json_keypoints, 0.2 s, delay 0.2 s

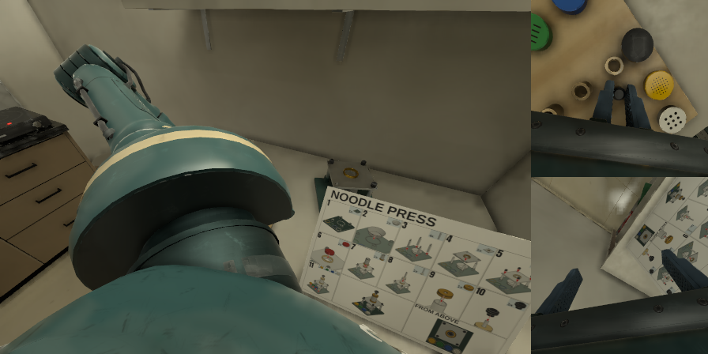R 407 -90 360, 0 0 -100, 0 100 0, 110. L 171 476 40, 34 -5 -94, -14 -99 0, 16. Base. Head 66 42. Camera 63 77 588, 30 68 -66, 92 -40 0
{"right": {"points": [407.1, -90.1, 480.3, 407.1, -155.2, 360.3, 407.2, -25.2, 360.2]}, "left": {"points": [130.8, 482.0, 152.3, 168.9, 457.7, 39.7, 174.0, 493.9, 39.5]}, "base": [0.0, 0.0, 0.000], "head": [1.159, 0.726]}

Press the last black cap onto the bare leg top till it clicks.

{"right": {"points": [407.1, -90.6, 480.2, 407.1, -155.6, 360.2, 407.2, -25.6, 360.2]}, "left": {"points": [184.4, 472.7, 209.7, 224.0, 457.5, 96.9, 226.3, 477.8, 96.9]}, "base": [0.1, 0.0, 0.000]}
